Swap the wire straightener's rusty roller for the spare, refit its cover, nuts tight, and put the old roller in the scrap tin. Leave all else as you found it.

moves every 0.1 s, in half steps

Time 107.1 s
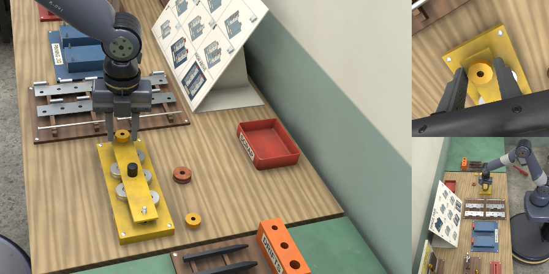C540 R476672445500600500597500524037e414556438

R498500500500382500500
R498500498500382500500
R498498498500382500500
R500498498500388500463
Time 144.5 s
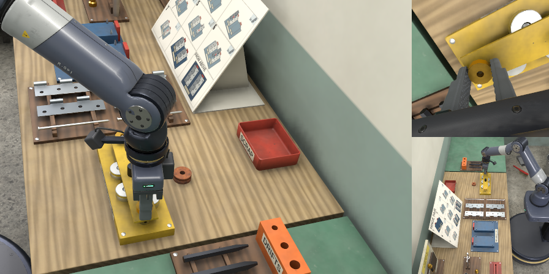C540 R492673397500600500494500600031e424567415

R498498500500526500500
R498500500
R498500500500490500500
R498498500500450500500
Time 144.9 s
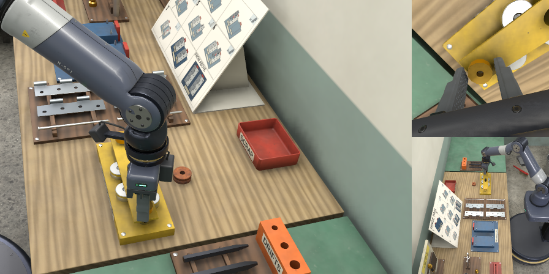C540 R492673397500600500502500600037e424567416

R498498500500406500500
R498498500500386500500
R498498500500382500500
R498498498500380500500
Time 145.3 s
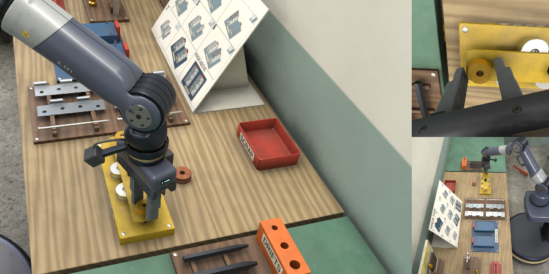C540 R492672397500600500430500571037e424567416

R498500498500384500500
R498500500500382500500
R498498500500384500500
R500498500500382500500
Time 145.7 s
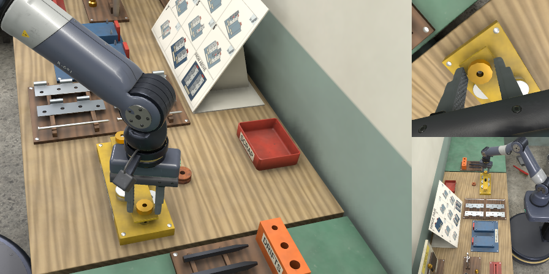C540 R492673397500600500401500490037e424567416

R498498500500384500500
R498500500500384500500
R498498500500382500500
R498498500500382500500
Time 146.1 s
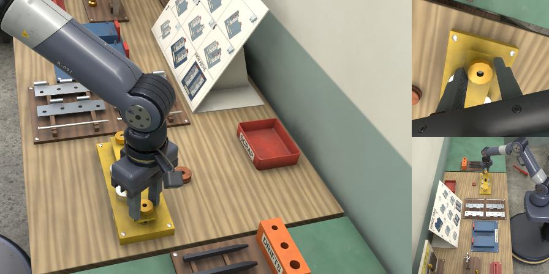C540 R492673397500600500446500416037e424567415

R500498500500380500500
R500500500500384500500
R498500500500382500500
R498498500500384500500
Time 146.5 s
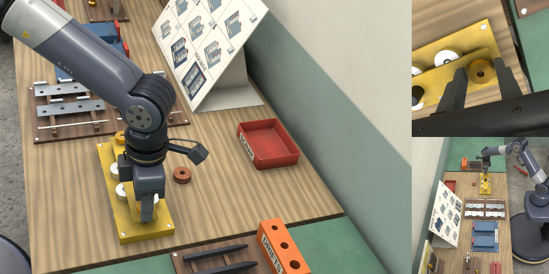C540 R492673397500600501533500405037e424567415

R498498500500384500500
R498498500500382500500
R498498500500380500500
R500498500500384498500
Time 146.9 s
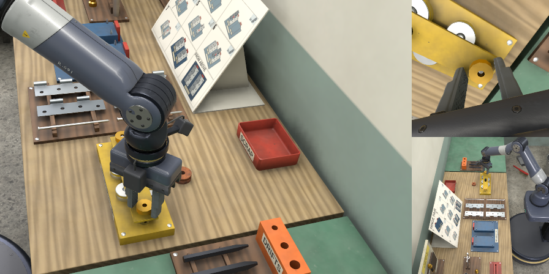C540 R492672397500600501594500467037e424567415

R500498498500384498500
R498498498500382500500
R498498500500382500500
R498500500500382500500
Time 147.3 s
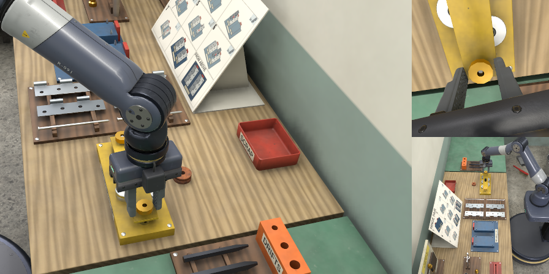C540 R492672397500600500585500553037e424567415

R498500500500392500463
R498498500500430500500
R500498500
hold
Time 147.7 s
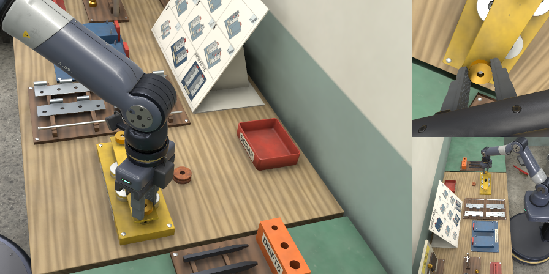C540 R492673397500600500547500589029e424567415

R500498500500500498500
hold
hold
R500498500500550500500
R500498500500600500500
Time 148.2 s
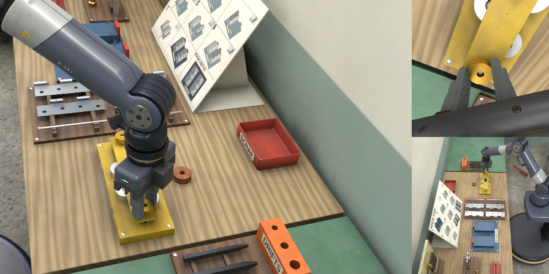C540 R492673397500600500559500581029e424567416

R498498500500618498500
R498498500500620500500
R498498500500618500500
R498498500500618500500
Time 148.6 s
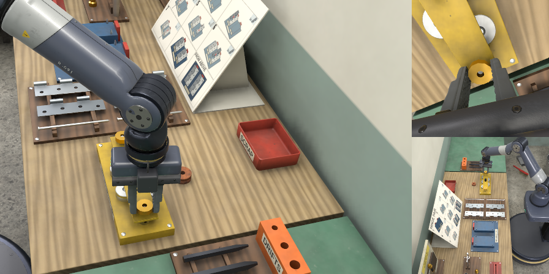C540 R492673397500600500600500505029e424567416

R498498500500620500500
R498498500500618500500
R498498500500616500500
R498498500500616500500
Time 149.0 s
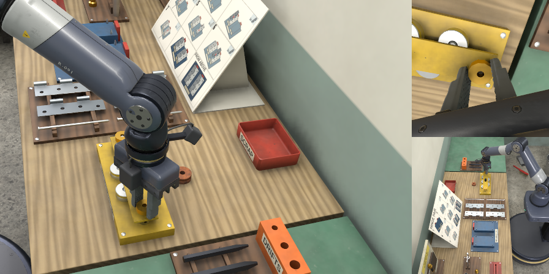C540 R492673397500600500566500425029e424567416

R498498500500620500500
R498498500500618500500
R498498500500618500500
R498498500500620500500
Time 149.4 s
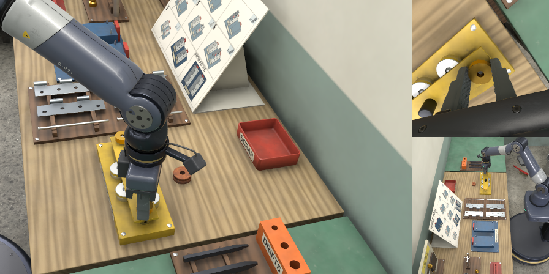C540 R492673397500600500482500402029e424567415

R498498500500620500500
R498498500500618500500
R498498500500618500500
R498498500500616500500
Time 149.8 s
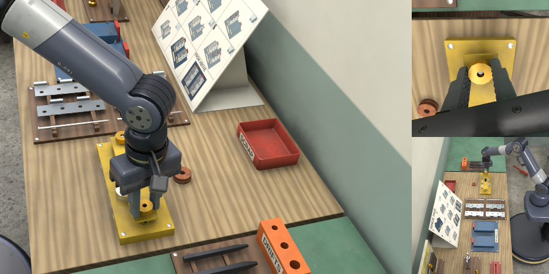C540 R492673397500600500412500453029e424567415

R498498500500620500500
R498498500500618500500
R498498500500618500500
R498498500500618500500
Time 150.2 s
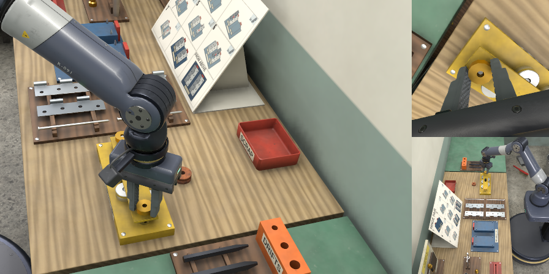C540 R492673397500600500408500540029e424567415

R498498500500618500500
R498498500500618500500
R498498500500618500500
R498498500500610500510
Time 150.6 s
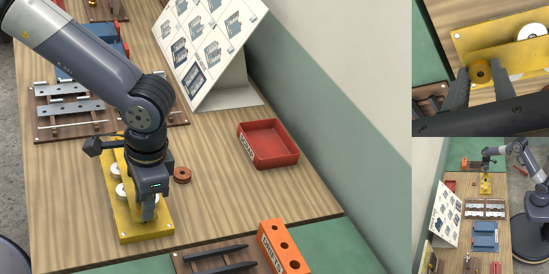C540 R492673397500600500475500597029e424567415

R498498500500568500508
R500498500500524500500
hold
R498500500500492500500
